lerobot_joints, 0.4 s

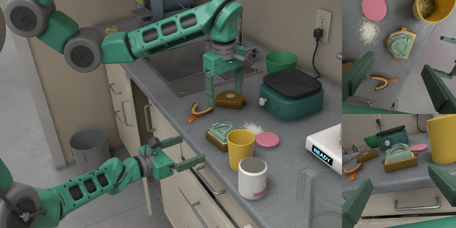R joints -72 -25 23 65 53 47 113, 283 172 31, 81 58 -11, 58 -81 0, 104. L joints 2 -39 73 73 129 136 74, 391 247 162, 0 0 -100, -81 -59 0, 88. Torso joints 648. Base. Camera 350 -695 709, -11 84 -54, 99 7 -9
{"right_j1.pos": -71.9, "right_j2.pos": -25.1, "right_j3.pos": 23.0, "right_j4.pos": 65.3, "right_j5.pos": 53.4, "right_j6.pos": 46.9, "right_j7.pos": 112.8, "right_grip.pos": 100, "left_j1.pos": 1.7, "left_j2.pos": -39.2, "left_j3.pos": 73.4, "left_j4.pos": 72.5, "left_j5.pos": 129.2, "left_j6.pos": 135.7, "left_j7.pos": 73.5, "left_grip.pos": 85, "t1.pos": 647.5, "forward.pos": 0.0, "left.pos": 0.0, "turn_left.pos": 0.0}

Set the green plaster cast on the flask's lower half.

{"done": true}
